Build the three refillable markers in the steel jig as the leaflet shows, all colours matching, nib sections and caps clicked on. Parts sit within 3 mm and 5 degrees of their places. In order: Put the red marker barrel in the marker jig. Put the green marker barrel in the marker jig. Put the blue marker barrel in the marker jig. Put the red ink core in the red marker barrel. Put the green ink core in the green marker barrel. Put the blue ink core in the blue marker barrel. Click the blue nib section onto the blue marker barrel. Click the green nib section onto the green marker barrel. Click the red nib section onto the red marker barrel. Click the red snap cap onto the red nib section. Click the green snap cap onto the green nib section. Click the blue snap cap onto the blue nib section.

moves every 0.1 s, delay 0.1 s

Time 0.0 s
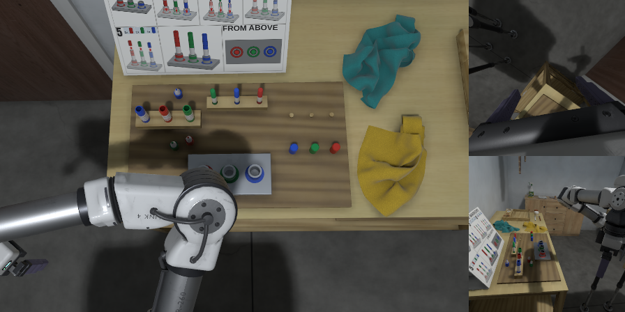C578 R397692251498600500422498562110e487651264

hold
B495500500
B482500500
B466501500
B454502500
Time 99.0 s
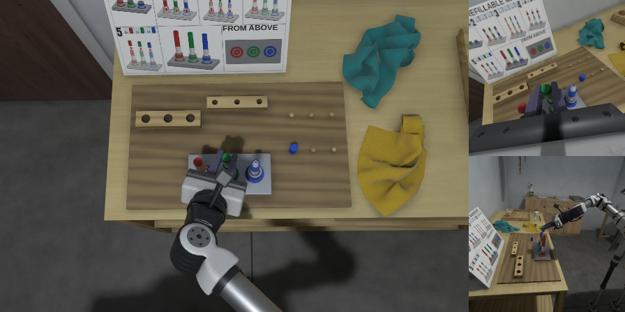C578 R494701295521557579597500474018e543661182

R500512500
R500514500
R499515500
R499513500
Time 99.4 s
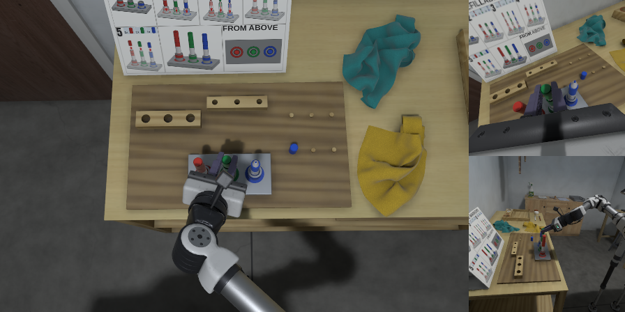C578 R494706295521557579597500474018e543664183

R500511500
R500510500
R500510501499500500500
R500513501498500501500e499501503
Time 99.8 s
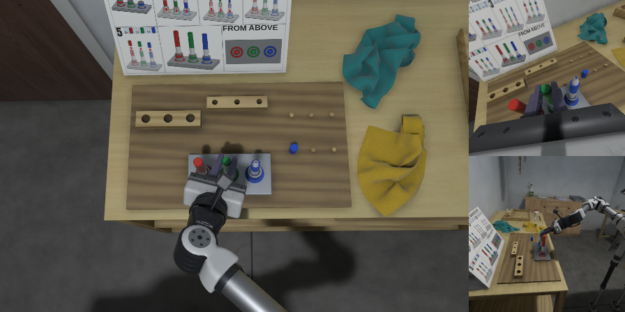C578 R494709295521556580597500474018e544667184

R500512501497500501500e499501503
Re501503501
R501512501
hold
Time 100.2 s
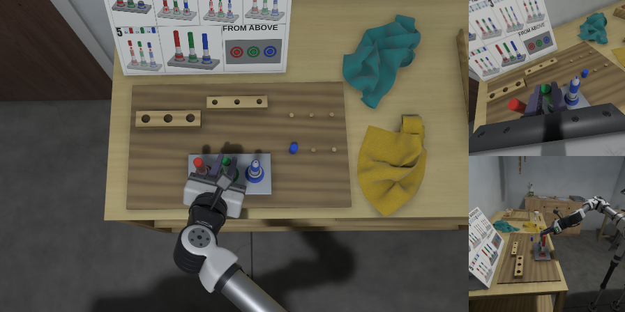C578 R494710295521557580597500474018e544667184

hold
R500507501498500501500
R500502500
R500497500499500500500
R500493500
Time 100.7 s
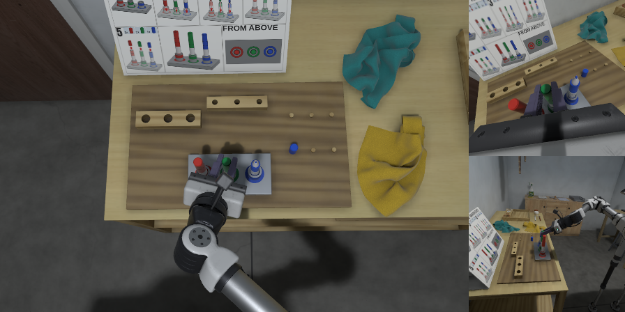C578 R494710295521558579597500474018e544666184

R500493500
hold
hold
hold
R500503500e500499500
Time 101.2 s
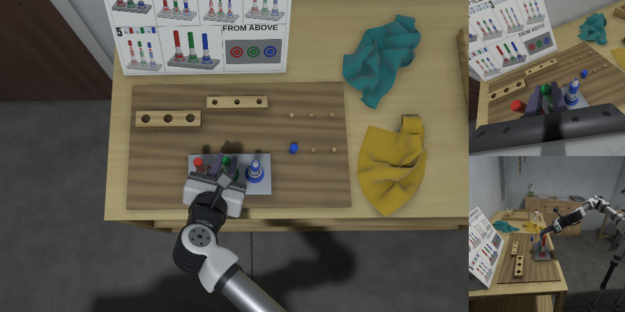C578 R494708295521558579597500474018e544665183

R500507500e500501501
R500506500
hold
hold
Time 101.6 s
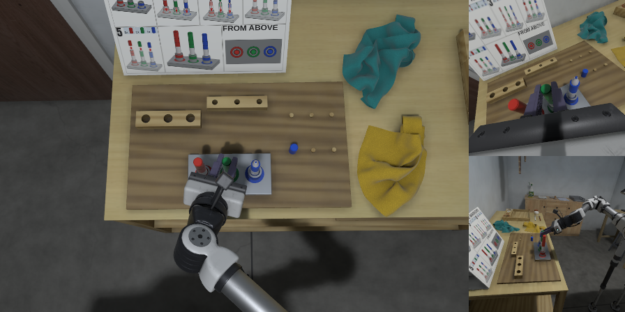C578 R494709295521558579597500474018e544666184

R500500500500500500526
hold
hold
hold
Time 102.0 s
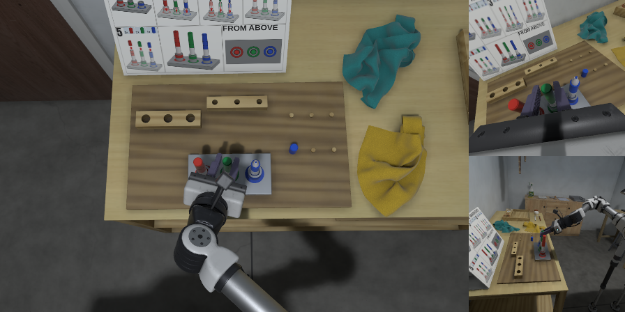C578 R494709295521558579597500474034e544666184

hold
hold
R500499500
R500492502
R503484504
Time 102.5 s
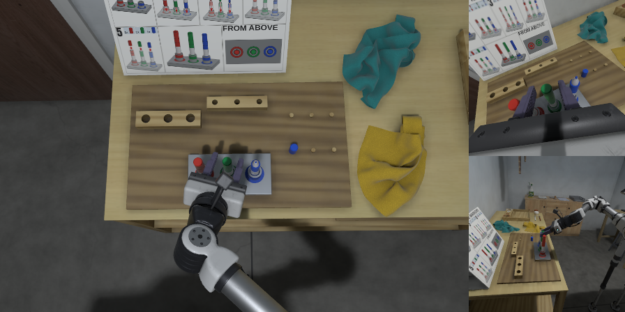C578 R494709295521558579597500474044e544666184

R516480507
R531483510500499500500
R542494511500497500500e505501478
R547507511500497500500e506508479
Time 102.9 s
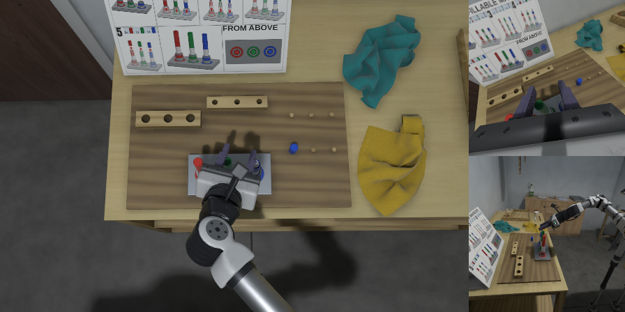C578 R503702299520558579597500475044e544663180

R548518510500497500500e507515482
R545526509500496501500e507521485
R539534507500496501500e506523490
R532541506500497500500e505524495
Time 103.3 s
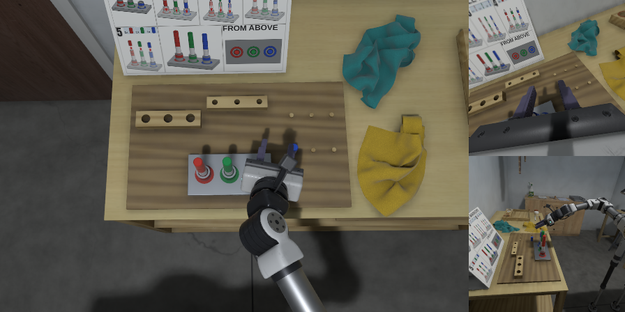C578 R522710303516558580598500481044e546668173

R523544505500497499500
R515544503500498500500
R507536501500499500500
R502525500500499500500
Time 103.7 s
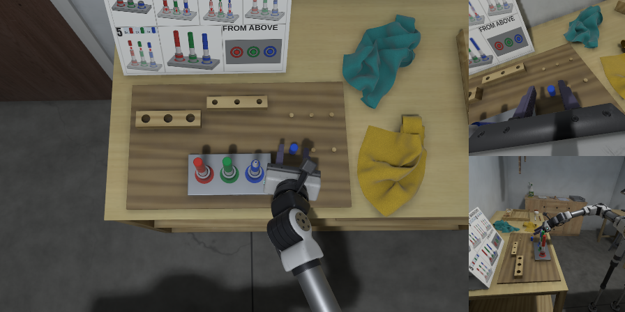C578 R531728304513558580599500484044e548680171

R500513500
hold
R500500500
hold
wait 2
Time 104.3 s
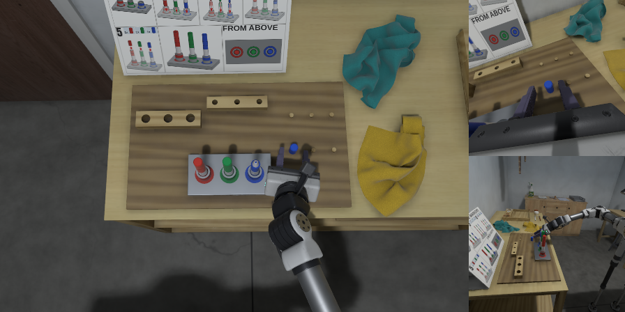C578 R532733304513558580599500485044e549685171

hold
R501505503
R503511507
R503516511
R503516512e499508513
R501514511
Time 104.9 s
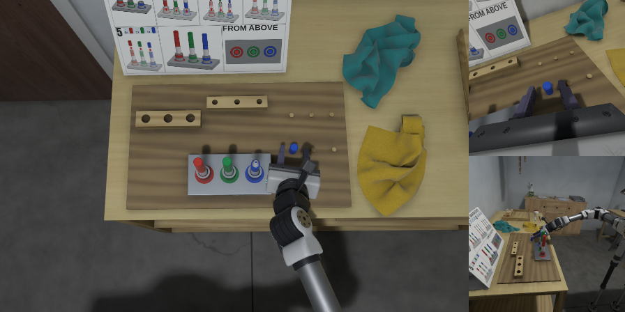C578 R533737307513558580599500485044e549688174

R502510508
hold
R500502501
hold
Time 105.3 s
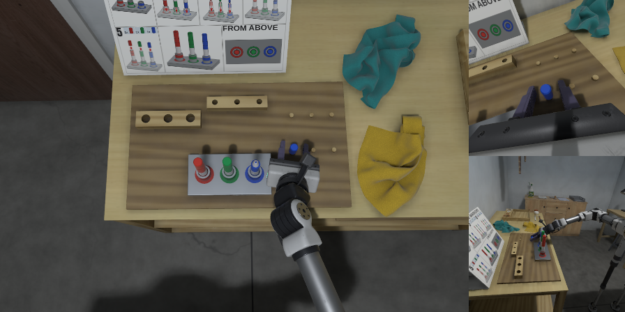C578 R533741311513558580599500485044e548690177

hold
R500500500500500500460
R500500500500500500460
R500500500500500500460
hold
R500500500500500500471
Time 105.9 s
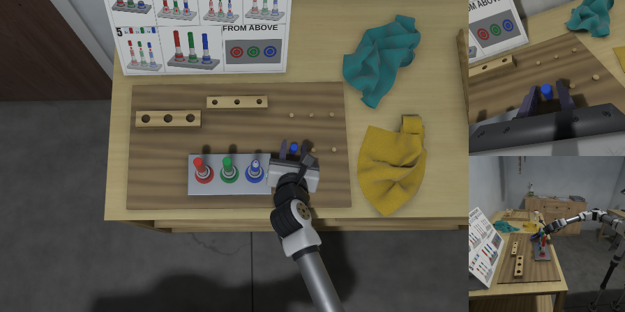C578 R533741311513558580599500485029e548691177

hold
R500498500
R500491500
R500481500
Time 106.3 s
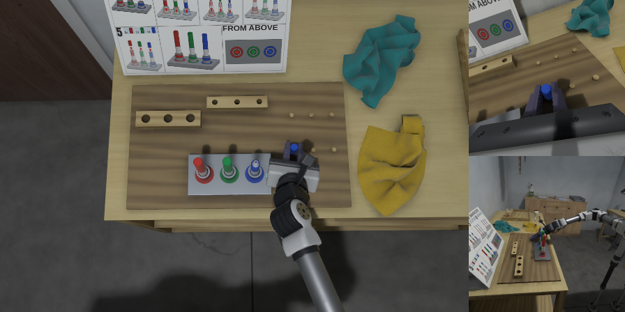C578 R533741311513558580599500485018e548691177

R500469499
R499458499500501500500e499467497
R497451497500502500500e497463498
R493447495500504500500e496464497
